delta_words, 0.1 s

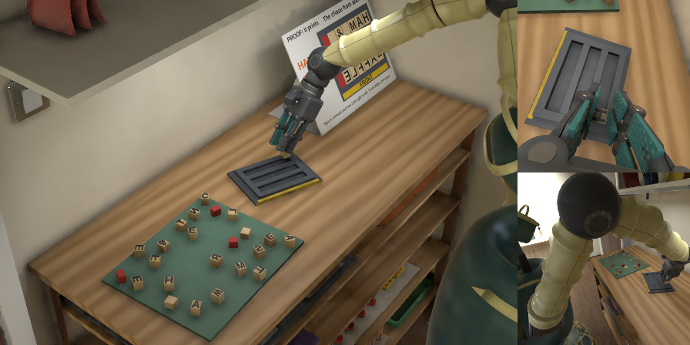R 68 1073 1568, -44 86 -26, -51 0 86, 21. Base. Camera 1150, 0 60 80, 100 0 0

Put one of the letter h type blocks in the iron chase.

R down 14 away 1 tipaway 0 close 8 B500500500
